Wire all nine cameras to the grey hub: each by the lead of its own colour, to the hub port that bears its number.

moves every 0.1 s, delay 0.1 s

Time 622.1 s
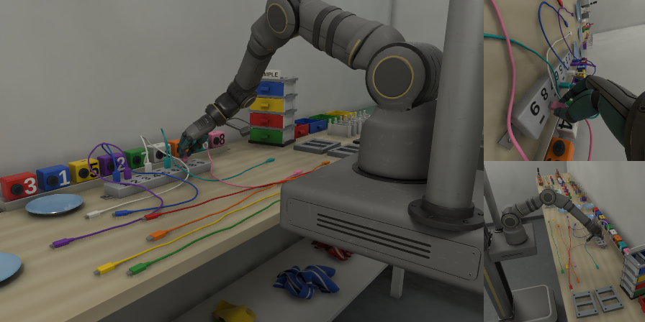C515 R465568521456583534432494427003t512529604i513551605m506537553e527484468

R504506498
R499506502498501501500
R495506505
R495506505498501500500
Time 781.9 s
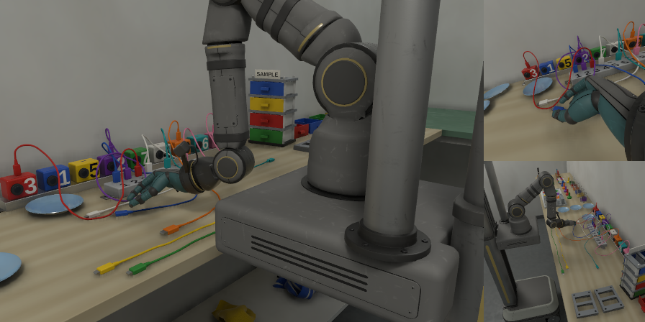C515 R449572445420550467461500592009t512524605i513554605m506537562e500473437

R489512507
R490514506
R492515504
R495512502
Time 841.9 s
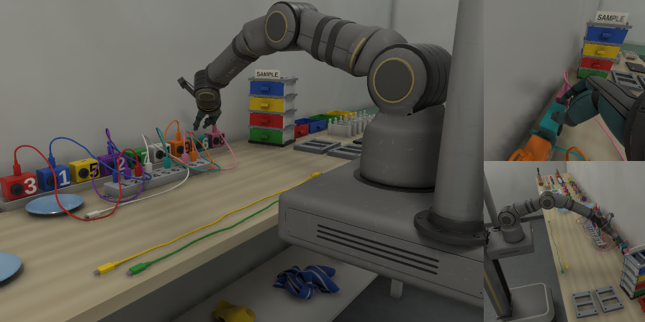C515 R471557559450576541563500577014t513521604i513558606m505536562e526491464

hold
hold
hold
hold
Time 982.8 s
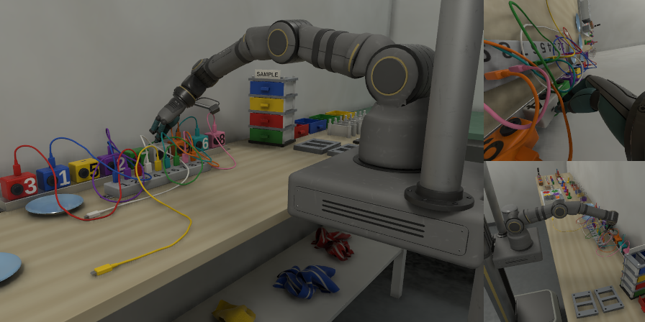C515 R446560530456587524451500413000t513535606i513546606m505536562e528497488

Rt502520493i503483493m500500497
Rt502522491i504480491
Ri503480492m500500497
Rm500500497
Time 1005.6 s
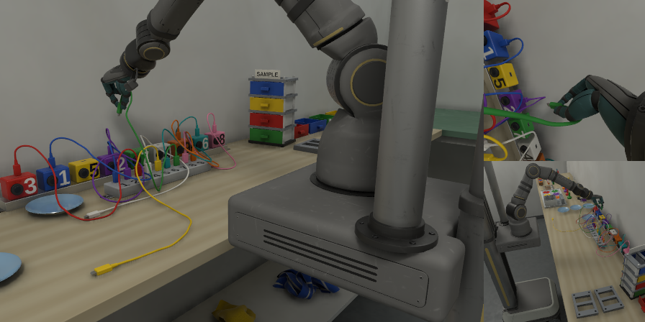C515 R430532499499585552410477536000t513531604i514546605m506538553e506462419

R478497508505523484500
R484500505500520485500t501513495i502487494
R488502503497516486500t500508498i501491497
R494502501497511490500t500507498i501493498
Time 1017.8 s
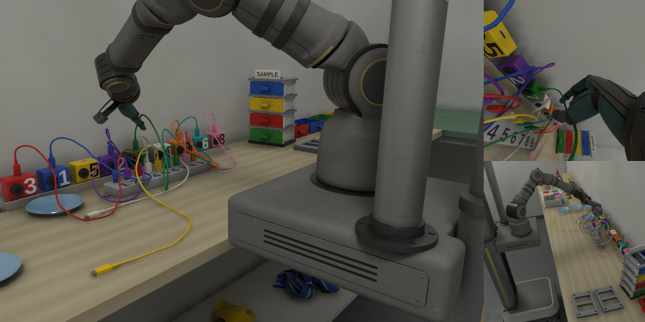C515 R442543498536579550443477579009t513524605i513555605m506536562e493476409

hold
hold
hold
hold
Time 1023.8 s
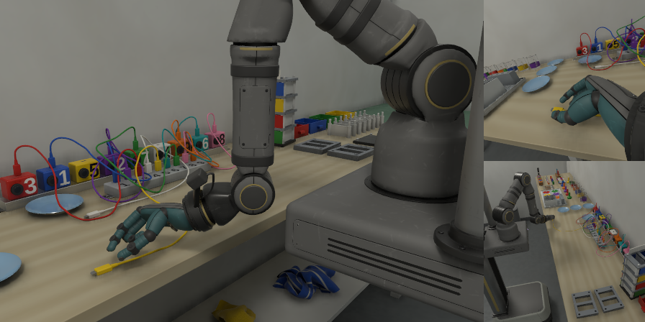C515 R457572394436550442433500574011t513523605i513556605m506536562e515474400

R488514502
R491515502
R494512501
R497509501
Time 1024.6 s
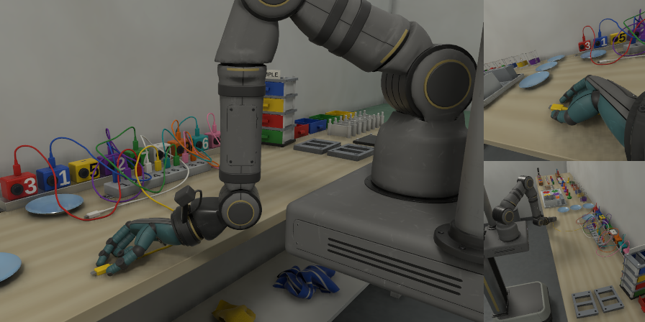C515 R453578394437550441431500573011t514523605i513555605m506536562e511480401

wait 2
R500501500503500496500
R501501500506500493500t497501499
R501501500506500493500
R501501501
hold
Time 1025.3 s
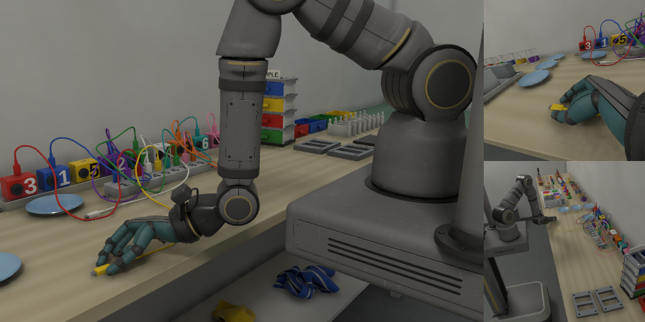C515 R453578394439555443431500573010t514523604i513556605m506536562e513478400

hold
Rt499504499i500496499
Rt500508498i501492498m500500498
Rt500510498i501490498m500500497
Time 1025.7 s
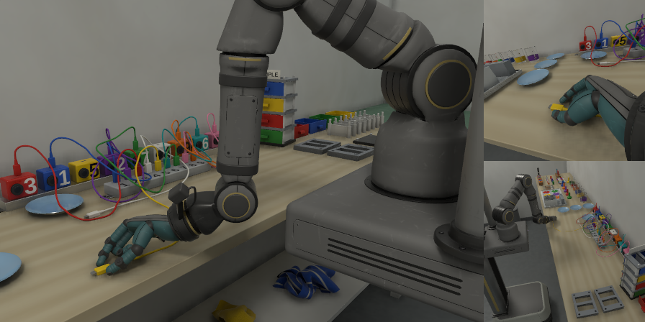C515 R453578394440557444431500573008t514525604i513554605m506536562e513477400

Ri501493498
R501500501t499506498i500494498m500500497
Rt500507498i501493498
Rm500500497
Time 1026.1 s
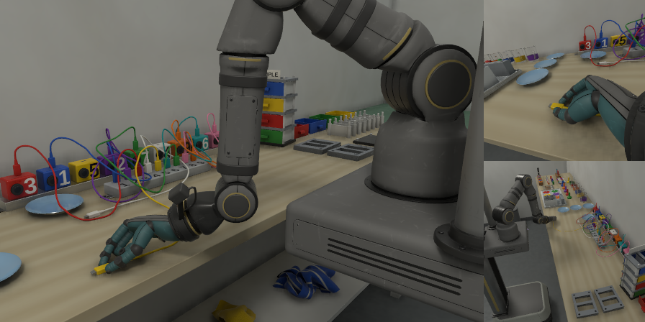C515 R453578394440557444431500573002t514529603i513550604m506536558e513477400

R501498501
R500494501
R499483501t499505499i500494498m500500497e510485498
R498469502t499502500i500497500e519474499
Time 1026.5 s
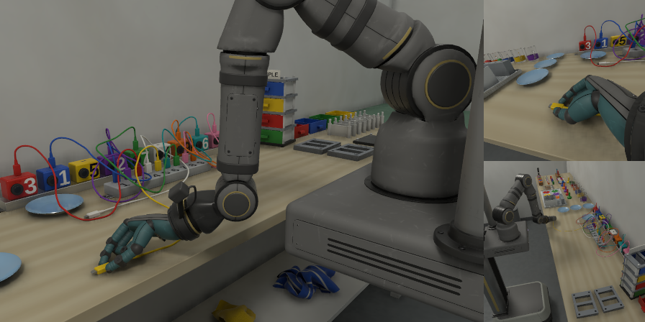C515 R453578394440557444431500573002t514529603i514550604m506536556e513477400

R496452504t500501500i500499500m500501499e530461502
R494440507
R491434509t500504499i500497499m500501502
R490436511
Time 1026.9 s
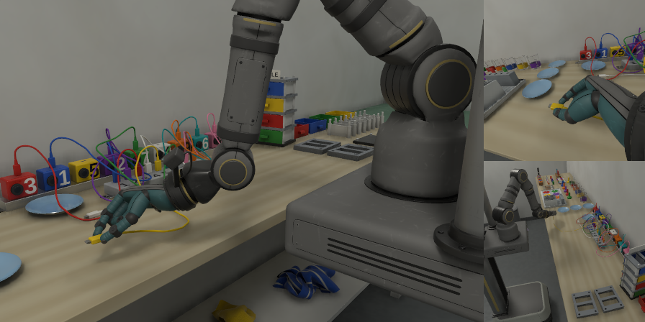C515 R451564395440557444431500573004t513528604i513551605m506537554e521467400

R491447510
R493461508
R495476505
hold
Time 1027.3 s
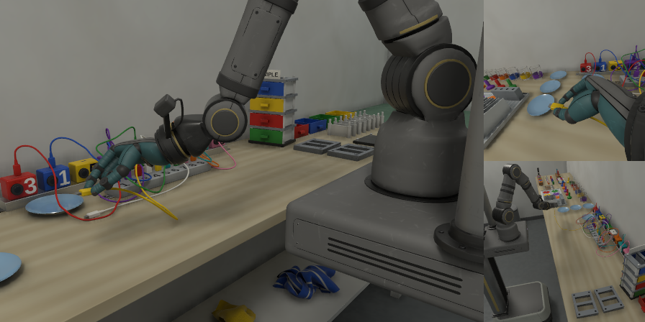C515 R448548398440557444431500573003t513528604i513551605m506537556e533456403

hold
hold
hold
hold
B504497500
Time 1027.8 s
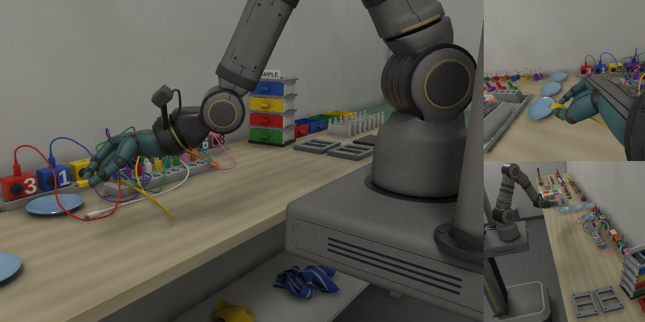C515 R448546398440557444431500573003t513528604i513551605m506537556e536455404

B513490500
B526480500
B536473500
B539470500
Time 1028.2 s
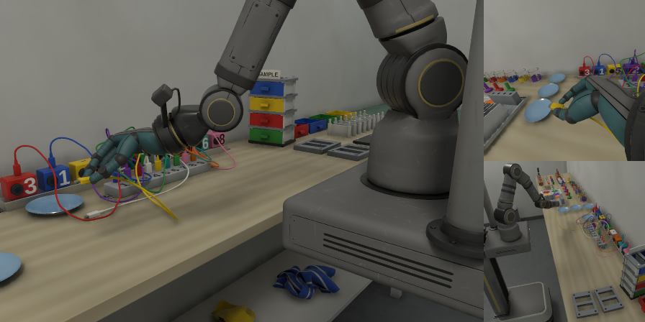C515 R447546403440557444431500573003t513528604i513551605m506537556e534455410

Rt501503499 B536473500
B526480500
B513490500
hold
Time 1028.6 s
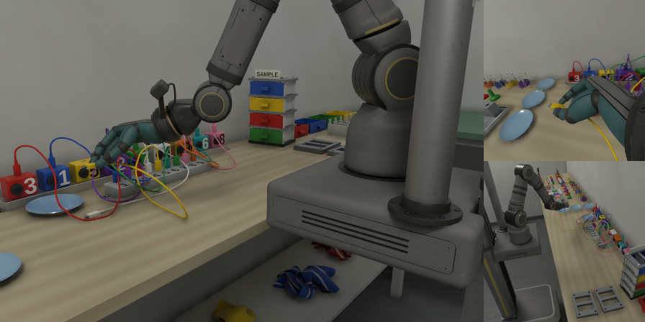C515 R442546423440557444431500573003t514528604i513551605m506537556e530455428

hold
hold
hold
R500497506503498500500
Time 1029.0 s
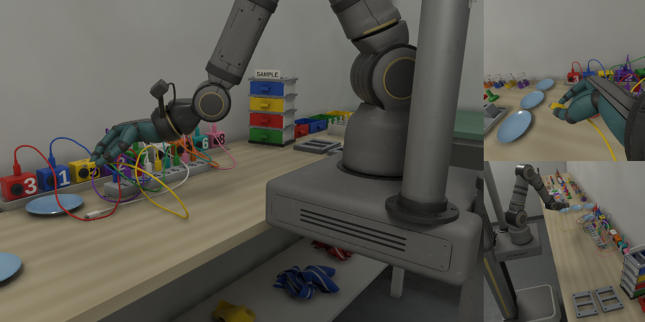C515 R442546422440557444431500573003t514528604i513551605m506537556e530455429

R499495510507496501500
R497490519514492502500
R496487527520489502500
R494483535526486502500
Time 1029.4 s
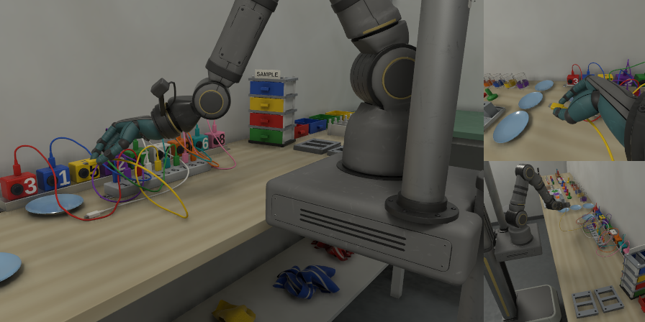C515 R442545425442560445429495570003t514528604i513551605m506537556e530454430

R493481540531484502500
R491481542533482502500
R489483544534481501500
R487485545534481500500
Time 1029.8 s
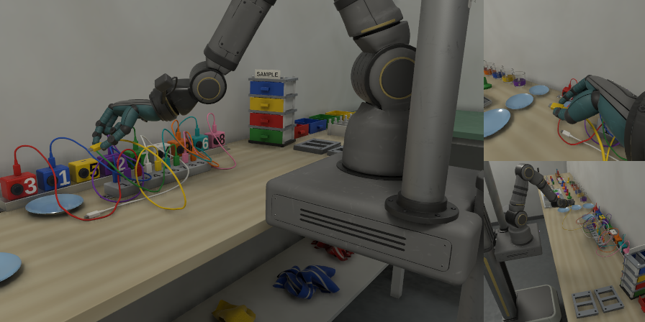C515 R440540436448574456419475553003t514528604i513551605m506537556e533453433

R486488545535480500500i501496499
R484490545535480499500t500504499i501495498
R483493544535479499500t500505499i501494498m499500499
R481495544534478498500t500507499i501493498m500500498
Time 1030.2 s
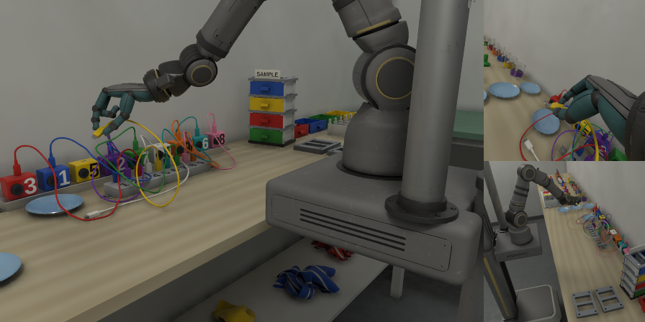C515 R436537450455586476411460523003t514528604i513550605m506538556e532453436

R480497544534477497500t501508498i501493498m500500498
R480499543534476497500t501509497i501492497e477516510
R479502542534476497500i501491497m500500499e475520509
R479507540534475497500t500509497e472524509
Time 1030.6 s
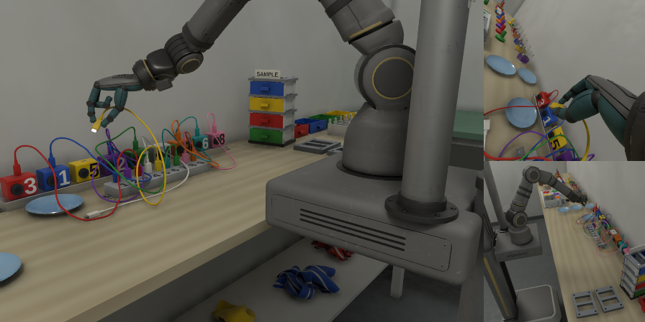C515 R429536464460592498409461486002t514529604i513550605m506538554e527457440

R478513538534474497500
R478520534533473497500
R477526531532473497500
R477532527529475497500
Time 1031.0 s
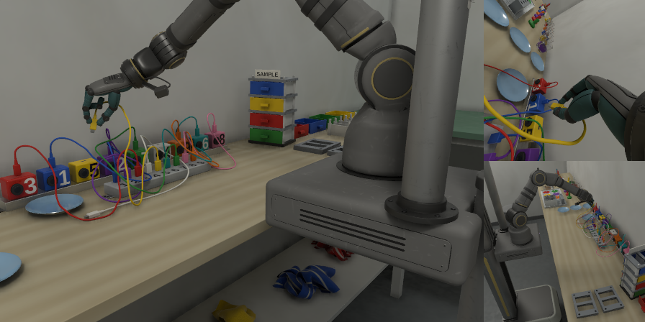C515 R423539476461590521417475450002t514529604i513550605m506538553e518465443

R478535523526478498500
R480535519519484499500
R483532516513489499500
R487524512
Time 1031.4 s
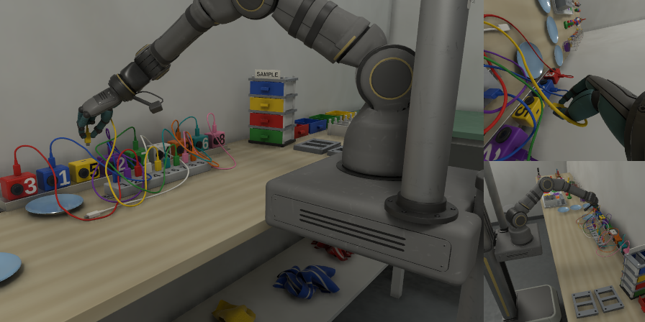C515 R415549485456583535432495426002t514529604i513550605m506538553e509477447

R491517508503497500500t500507498i501493498
R495509505t499504499i500496499
Rt499503499i500497499m500500501
Rm500500502
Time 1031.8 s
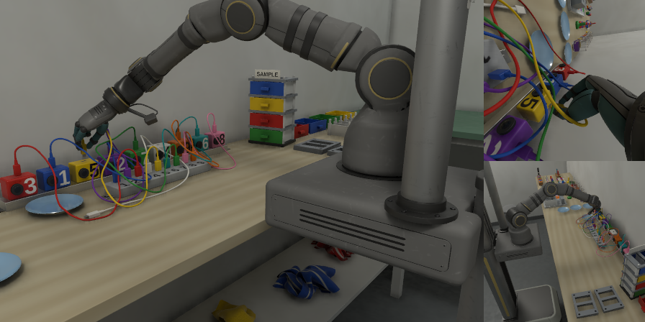C515 R412555488454581538436500423003t514529604i513550605m506538553e506484450

hold
Rm500500502
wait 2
R500500501t500504499i501495499
R499501501499500499500
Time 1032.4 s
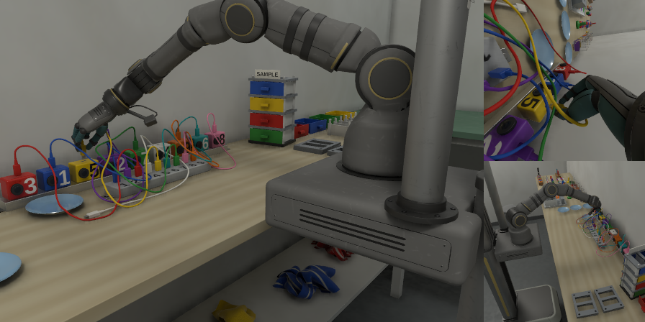C515 R411556488454581538436500423003t513529604i513551605m506537556e506485450

R499502501
R499502501m500500499
R499503501499500499500
R500503501
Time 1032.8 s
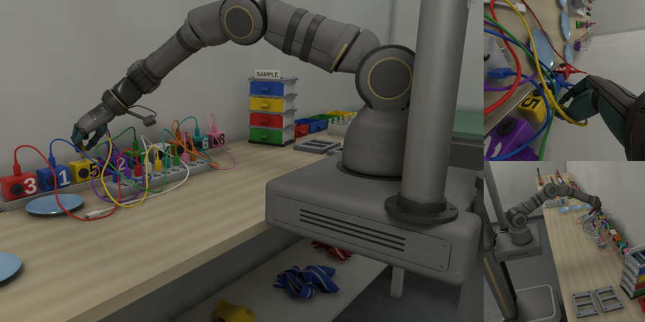C515 R411556488455581537437500423003t513528604i513550605m506537556e505486450

R500503501
R501503501
R500504501
R500504501
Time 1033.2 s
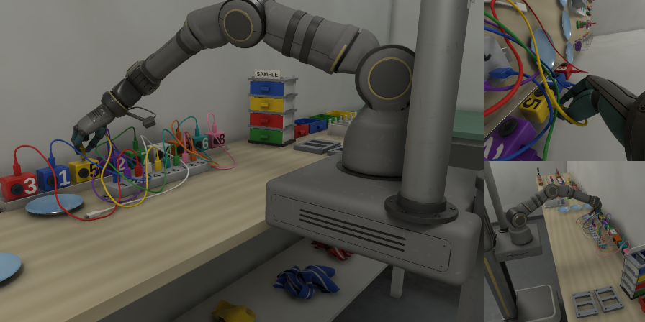C515 R411557488455582536437500423003t513528604i513550605m506537555e505487451

R501504502
R501503503499501501500t501505499
R501503503t501507498i501494498
R501503502498502502500t501508498i501492498m500500499
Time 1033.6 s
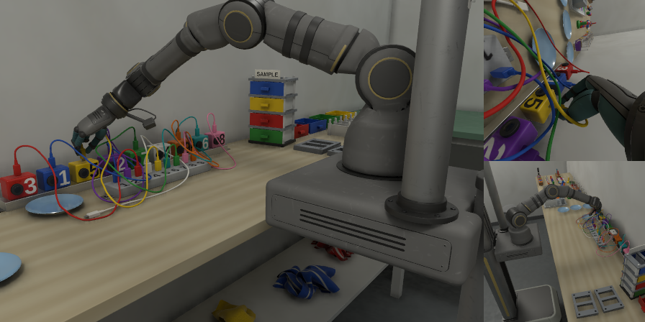C515 R411558488455582536436500423003t512529604i513550605m506537555e505488451

R501503499498502501500t501509497i501491497m500500498
R500503497498502501500t501510497i501490497
R500503497t502511497i502488496
R500503498499501501500
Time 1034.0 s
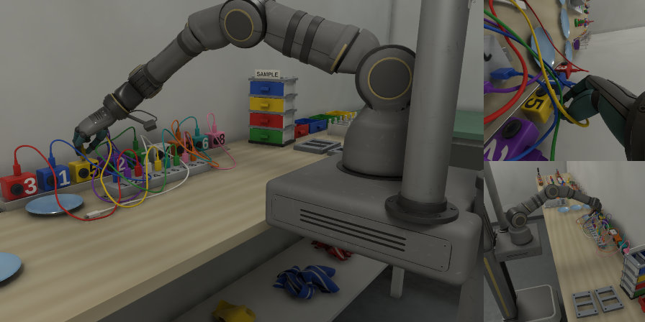C515 R411559488455582536435497424002t512529604i513550605m506537553e505487451

R500503501499501501500
R500503504498501501500t502512496
R500503504498501501500
R500503503498501501500
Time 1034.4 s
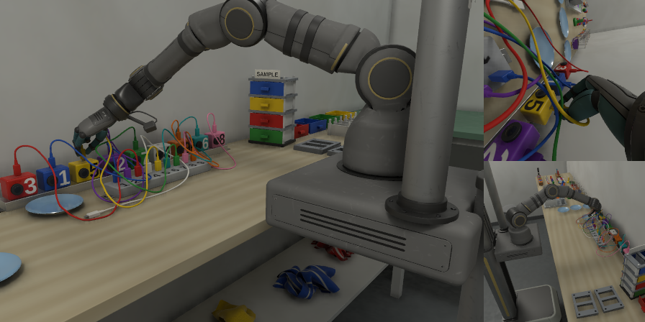C515 R411559488454581536434496425002t511529604i513550605m506537553e505487451

R500503501
hold
hold
hold
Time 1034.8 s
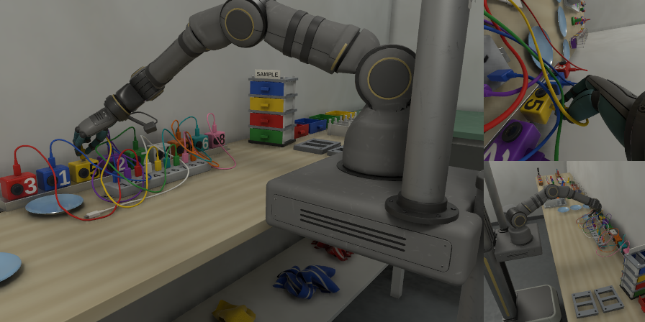C515 R411559488453581535433494426001t511530604i513550605m506537553e506487452

hold
R502503499499501500500t504514495i503486494
R503504498499502500500i503485494
R503504498498503501500
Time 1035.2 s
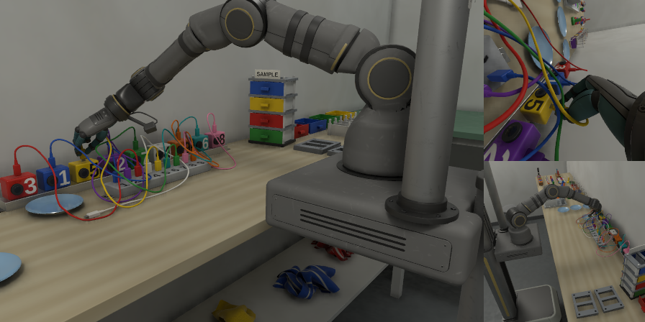C515 R411559488453581535433493426001t511530604i514550605m506537553e506487452

R502504500
R500504502498502501500
R497504504
R497504504499502501500
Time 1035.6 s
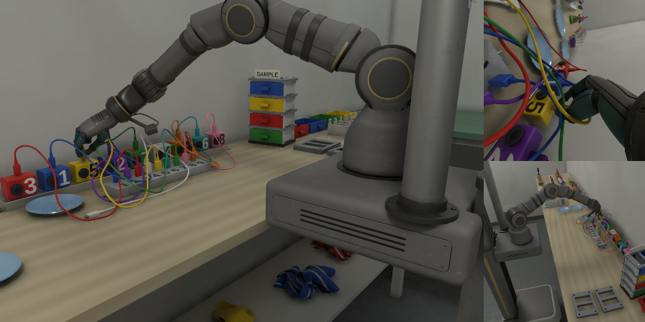C515 R412559488453581535432491428001t510530603i515550605m506537553e506486452

hold
R501505501499502501500
R504505499498501500500
R504505499498501500500
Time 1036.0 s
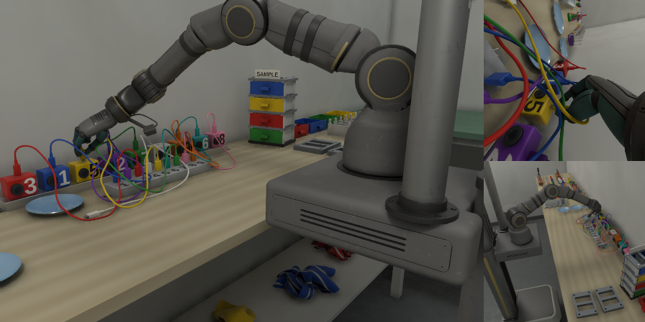C515 R411559488453581535431490429001t510530603i515550605m506537553e506486452

R503505500498501501500
R500505502498502501500
R497505504498502501500
R497506504498502501500
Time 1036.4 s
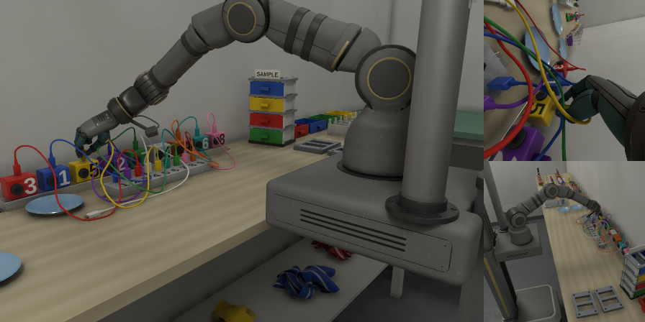C515 R412559487452581534430488430000t510531603i515550605m506537553e506485452

R498506503498502501500
R501506502
R502506501498501500500
R502506501499501500500
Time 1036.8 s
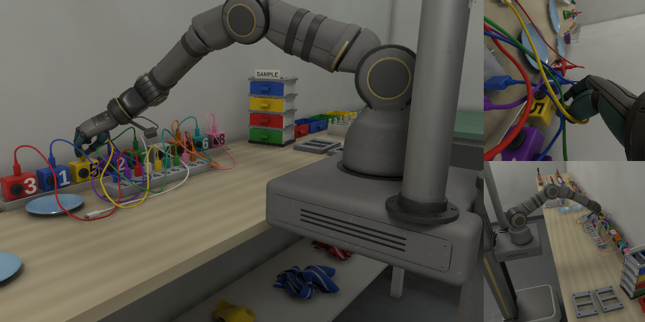C515 R411559488452581533429485431000t509531603i515550605m506537553e506486453

R501506501
hold
hold
hold
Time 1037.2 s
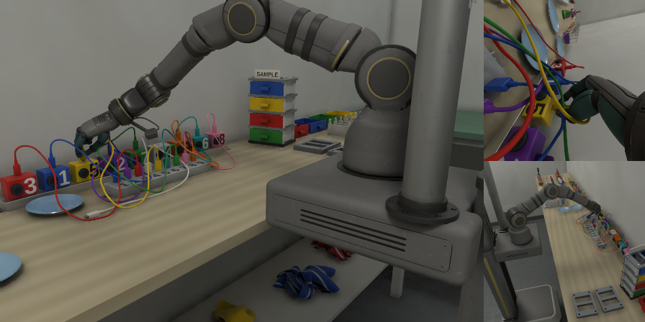C515 R411560488451581533428484432000t509531603i515550605m506537553e507485453

R499506503t505515495i502483493
R497506504i502482493
R497506505
Rt505515494
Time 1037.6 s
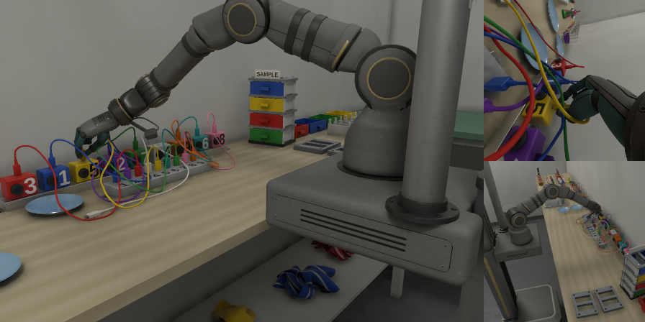C515 R411560488451581533428484432000t509532603i517550605m506537553e506486453

R500506503
R502506501
hold
hold
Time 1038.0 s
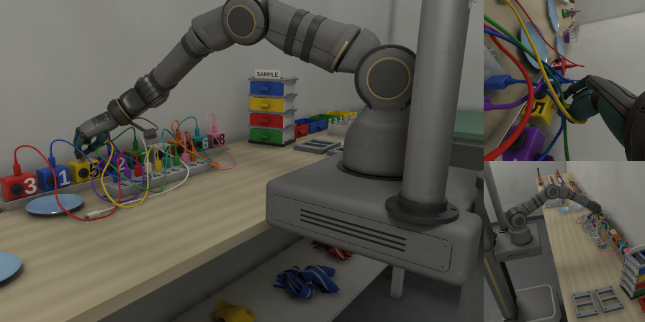C515 R411560488451581533428484432000t508533602i518551606m506537553e506486453

R500505502
R499505504
R498504505
hold
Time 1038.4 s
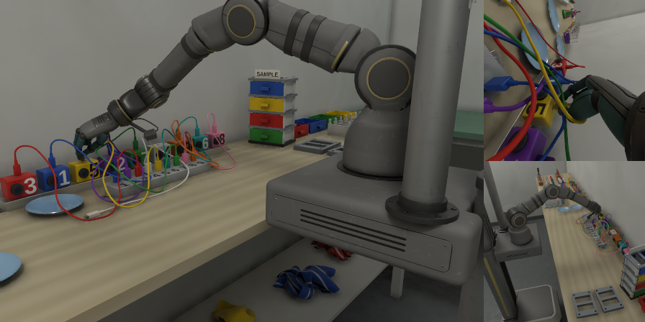C515 R411560488451581532428484432000t508536601i518548605m506537553e506486453

R500504503
R502504502
hold
hold
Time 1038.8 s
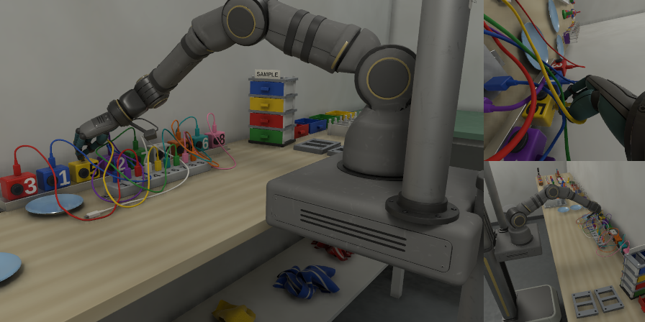C515 R411560488451581532428484432000t508536601i518548605m506537553e506487453

R500504504
hold
hold
hold
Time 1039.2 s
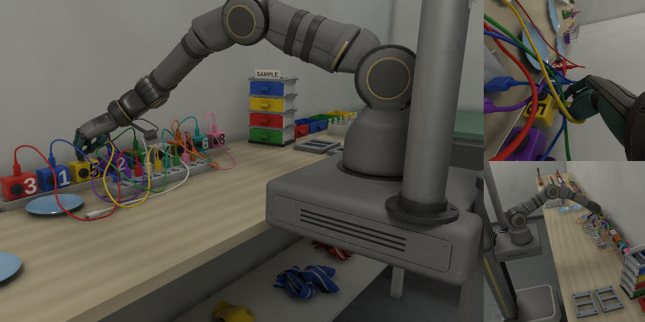C515 R411560488451581532429484432000t508537601i518548605m506537553e506487453

hold
R500502503t506508498
R501500502500500500500t505498501i497493496m500499504
R501499501t505487503i496504499m499499508
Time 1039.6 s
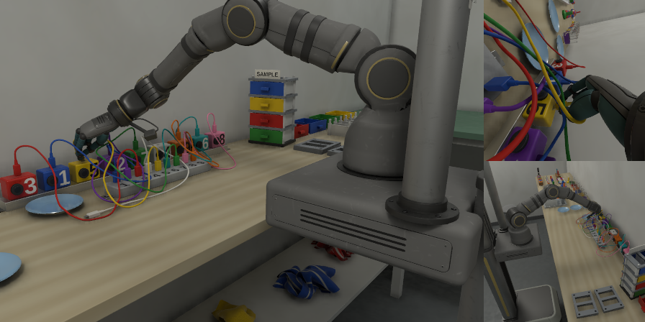C515 R411560488451581532428484432000t508537601i518548605m506537553e506487453

Rt505485503i496510500m499500507
R501498500t504487502i498512501m500500505
R501498499t502490501i497510501m500500502
R501498499501498498500t500496500i498503500m500500502
